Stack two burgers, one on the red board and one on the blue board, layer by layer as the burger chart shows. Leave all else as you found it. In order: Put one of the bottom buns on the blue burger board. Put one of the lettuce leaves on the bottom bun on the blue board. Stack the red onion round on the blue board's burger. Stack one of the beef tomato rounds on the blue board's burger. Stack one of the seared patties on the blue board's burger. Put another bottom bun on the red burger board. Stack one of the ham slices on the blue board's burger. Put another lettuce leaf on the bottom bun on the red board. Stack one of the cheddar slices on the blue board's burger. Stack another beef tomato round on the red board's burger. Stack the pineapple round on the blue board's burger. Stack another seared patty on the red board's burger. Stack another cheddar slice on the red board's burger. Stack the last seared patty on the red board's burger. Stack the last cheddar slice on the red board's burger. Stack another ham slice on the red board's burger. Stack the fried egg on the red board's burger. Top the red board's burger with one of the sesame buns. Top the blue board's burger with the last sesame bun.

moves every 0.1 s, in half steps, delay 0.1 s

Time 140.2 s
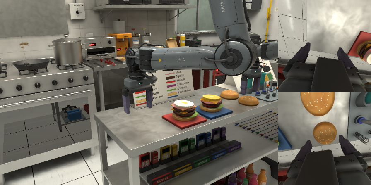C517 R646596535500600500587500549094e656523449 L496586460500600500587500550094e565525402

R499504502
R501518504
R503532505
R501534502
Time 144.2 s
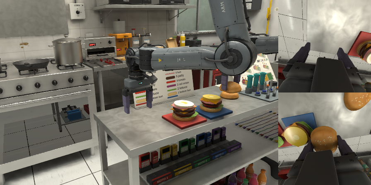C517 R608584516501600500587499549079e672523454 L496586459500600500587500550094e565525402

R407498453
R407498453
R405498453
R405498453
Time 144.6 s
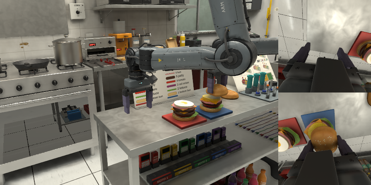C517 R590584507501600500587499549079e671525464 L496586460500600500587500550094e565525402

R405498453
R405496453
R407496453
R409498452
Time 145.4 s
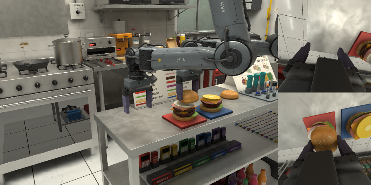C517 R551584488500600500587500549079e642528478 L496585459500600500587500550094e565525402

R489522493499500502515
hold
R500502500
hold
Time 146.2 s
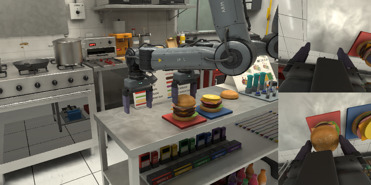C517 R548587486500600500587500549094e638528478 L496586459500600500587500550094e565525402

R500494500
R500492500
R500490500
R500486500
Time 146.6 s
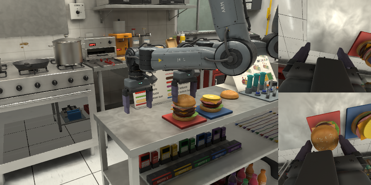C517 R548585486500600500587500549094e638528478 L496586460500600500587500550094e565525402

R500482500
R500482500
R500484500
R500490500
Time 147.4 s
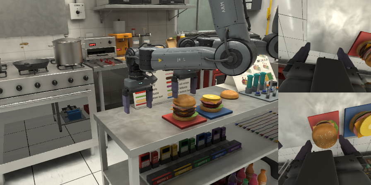C517 R548580486500600500587500549094e638528478 L496586460500600500587500550094e565525402

R530466528
R550478546e535504486
R565490560
R574498567
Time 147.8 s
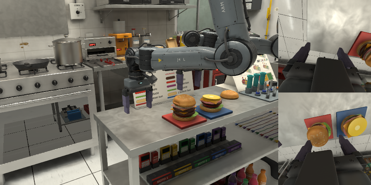C517 R556574494499600500587501549094e643528476 L496586460500600500587500550094e565525402

R576502572
R576502572
R576502572
R575502571
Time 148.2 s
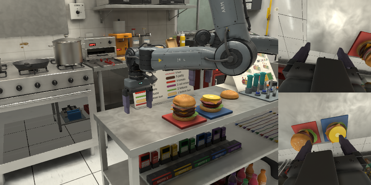C517 R575574511499600499587501549094e655528470 L496586460500600500587500550094e565525402

R575502571
R575500571
R576500572
R576502573
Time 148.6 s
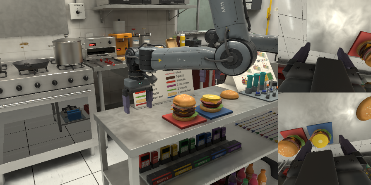C517 R590574525499600499587501549094e657528465 L496586460500600500587500550094e565525402

R575504571
R575506571
R573516571
R569532568
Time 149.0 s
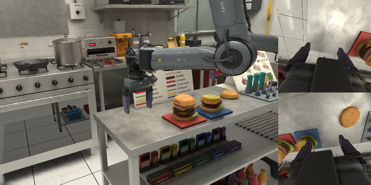C517 R609576543499600499587501549094e652527464 L496586459500600500587500550094e565525402

R564548562
R561558559
R560560557
R556558554
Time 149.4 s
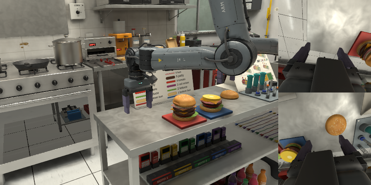C517 R622586554499600499587501549094e651528468 L496586459500600500587500550094e565525402

R544546545
R531532531
R517518515
hold
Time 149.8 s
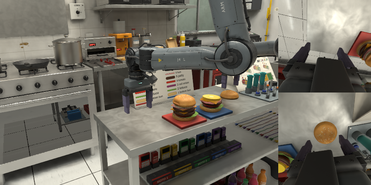C517 R631596563500600499587501549094e652529476 L496586460500600500587500550094e565525402

hold
hold
R499516502
R501534502
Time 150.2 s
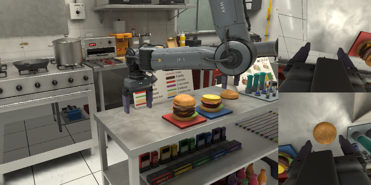C517 R631597563500600500587500549094e653529477 L496586459500600500587500550094e565525402

R502536501501498498500
R502532501
R500532500
R500532500
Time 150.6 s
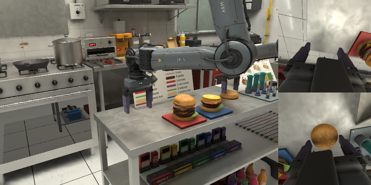C517 R632604563501600500587499550094e655528479 L496586459500600500587500550094e565525402

R500530500
R500526500
R500516500
R501508498
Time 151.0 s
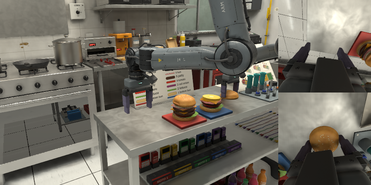C517 R631610563500600500587500550094e656528481 L496586460500600500587500550094e565525402

hold
R502502499500500500490
R502502501500500500490
R500502500501500498490
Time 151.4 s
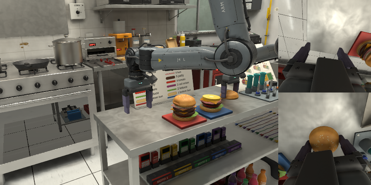C517 R632610563500600500587500550094e656528481 L496586460500600500587500550094e565525402

hold
R502502499501502498494
hold
hold
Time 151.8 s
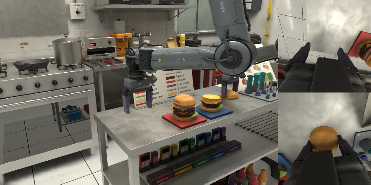C517 R631610563500600500587500549084e656528481 L496586460500600500587500550094e565525402

hold
R502498501
R502484501
R499464498
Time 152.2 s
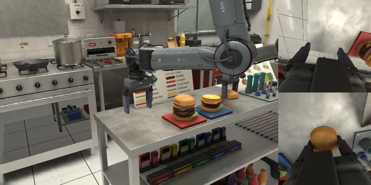C517 R632609563501600500587500549079e656528480 L496586460500600500587500550094e565525402

R489444487
R476430471
R464430456
R456436447
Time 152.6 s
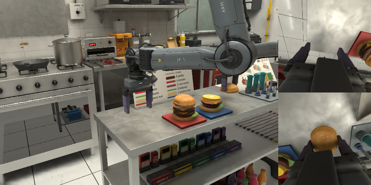C517 R627595557501600500587499549079e654528472 L496586460500600500587500550094e565525402

R461448453500500500500
R472464466
R486482482
R495494495
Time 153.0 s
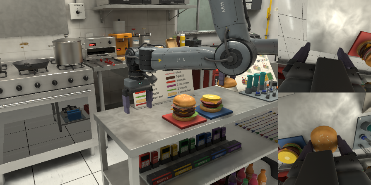C517 R620587550501600501587499549079e655528467 L496586459500600500587500550094e565525402

hold
hold
R489500487
R475500469
R459498450
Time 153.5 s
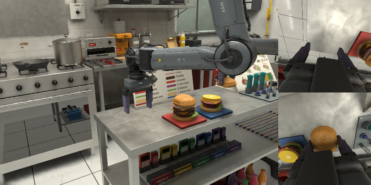C517 R619586548501600500587499549079e655528466 L496586460500600500587500550094e565525402

R450498437499500502500
R444498430
R441498427
R439498426
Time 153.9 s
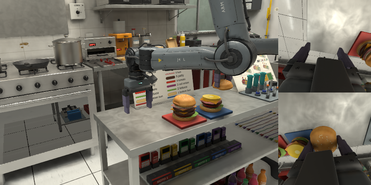C517 R607586533500600500587500549079e663526462 L496586459500600500587500550094e565525402

R439498426
R441498427
R443498432
R452504444
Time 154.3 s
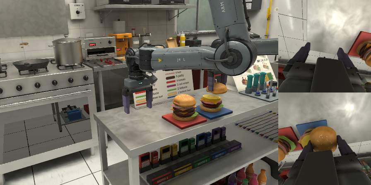C517 R595585519500600500587500549079e667526465 L496586459500600500587500550094e565525402

R465512458
R481518477
R494520492498500501515
R500512500
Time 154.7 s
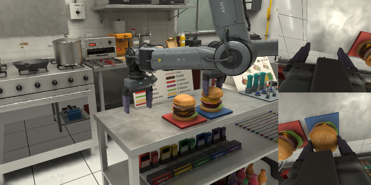C517 R587588510500600500587500549079e668527469 L496586459500600500587500550094e565525402

hold
R500498500
R500496500
hold
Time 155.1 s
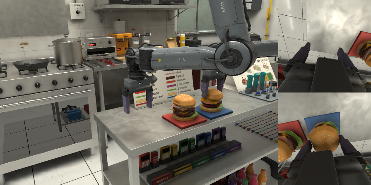C517 R587589510500600499587501549094e667527468 L496586459500600500587500550094e565525402

R500496500
R500494500
R500494500
R500492500
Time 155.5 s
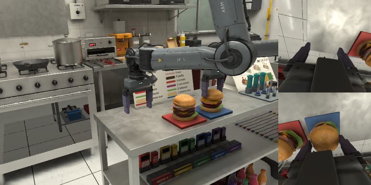C517 R587588510500600499587501549094e667526468 L496586460500600500587500550094e565525402

R500490500
R500486500
R500482500
R500482500
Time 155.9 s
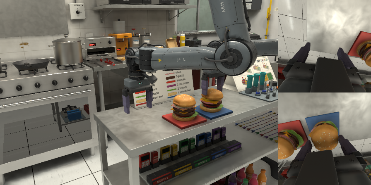C517 R587585509500600499587501549094e667526467 L496586460500600500587500550094e565525402

R500484500
Re497500497
hold
R500500500
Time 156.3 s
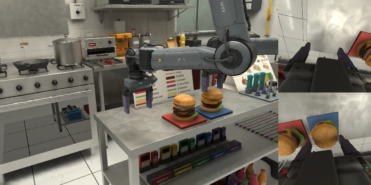C517 R587583510500600499587501549094e667526467 L496586460500600500587500550094e565525402

hold
R502496501
R503482503
R507468504
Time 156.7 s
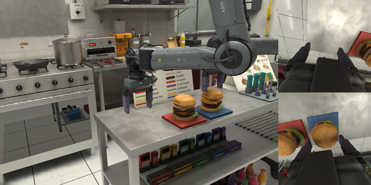C517 R587582510500600499587501549094e667526466 L496586460500600500587500550094e565525402

R525466515502500501500
R544474528e509494473
R564490541e506492462
R574500548e502492459
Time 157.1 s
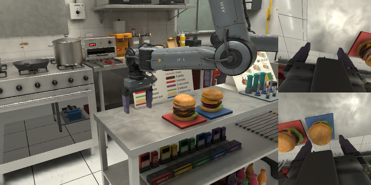C517 R595575514499600500587501549094e668525460 L496586460500600500587500550094e565525402

R580504552501498498500e498492460
R582506552e487492463
R578504551e479494470
R572504548e473498476
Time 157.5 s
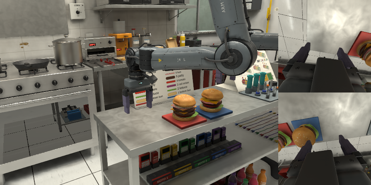C517 R612576525500600500587500550094e665523452 L496586460500600500587500550094e565525402

R558504538e476500488
R541504527e483500495
R521502514
hold
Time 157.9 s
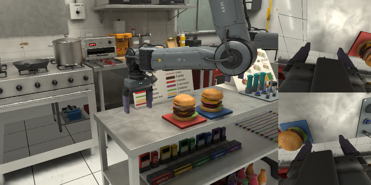C517 R624577532500600500587500550094e660523450 L496586460500600500587500550094e565525402

hold
hold
R499500502
hold
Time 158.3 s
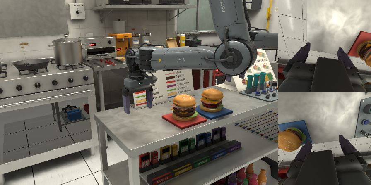C517 R624577532500600500587500550094e660523450 L496586460500600500587500550094e565525402

hold
hold
hold
hold
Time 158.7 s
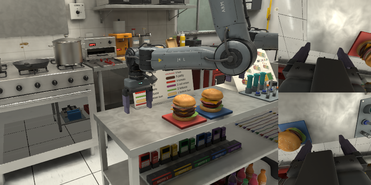C517 R624577533500600500587500550094e660523450 L496586459500600500587500550094e565525402

hold
hold
hold
hold
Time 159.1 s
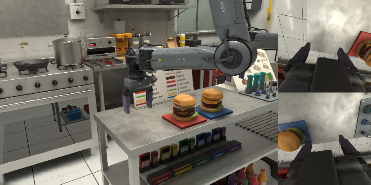C517 R624577533500600500587500550094e660523450 L496586459500600500587500550094e565525402

done
